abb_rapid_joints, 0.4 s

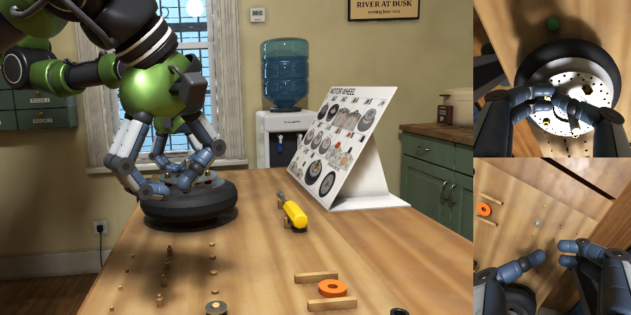R joints 33 -3 107 36 -86 119, 445 -382 169, 0 0 -100, -85 -52 0, 16, tips 0 -17 130, 12 16 131, -12 16 131. L joints -33 -8 102 -12 -55 -161, 424 21 105, 0 0 -100, 95 -30 0, 0, tips 0 7 127, 12 -6 129, -12 -5 129. Torso joints 837. Base. Camera 486 -800 284, 7 98 -18, 100 -8 -4
T_ROB_R: MoveAbsJ [33.0,-2.6,107.3,35.5,-85.8,118.9], vmax, fine, tool0;
T_ROB_R: g_MoveTo 15.8;
T_ROB_R: Set_thumb [0.0,-17.2,129.6];
T_ROB_R: Set_index [11.5,15.6,130.6];
T_ROB_R: Set_middle [-11.5,15.7,130.8];
T_ROB_L: MoveAbsJ [-32.8,-8.4,102.3,-11.8,-55.2,-161.5], vmax, fine, tool0;
T_ROB_L: g_MoveTo 0.0;
T_ROB_L: Set_thumb [0.0,7.1,127.2];
T_ROB_L: Set_index [11.5,-5.6,129.1];
T_ROB_L: Set_middle [-11.5,-4.6,128.5];
Set_torso [837.4];
Set_base [0.0,0.0,0.0];

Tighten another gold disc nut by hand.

T_ROB_R: MoveAbsJ [33.1,-2.6,107.4,35.5,-85.9,118.8], vmax, fine, tool0;
T_ROB_R: g_MoveTo 16.5;
T_ROB_R: Set_thumb [0.0,-16.7,129.9];
T_ROB_R: Set_index [11.5,15.5,130.7];
T_ROB_R: Set_middle [-11.5,16.0,130.9];
T_ROB_L: MoveAbsJ [-35.9,-7.5,102.0,-24.2,-61.7,-140.5], vmax, fine, tool0;
T_ROB_L: g_MoveTo 5.1;
T_ROB_L: Set_thumb [0.0,12.5,128.7];
T_ROB_L: Set_index [11.5,-11.3,130.3];
T_ROB_L: Set_middle [-11.5,-11.3,129.7];
Set_base [-0.1,0.1,0.0];
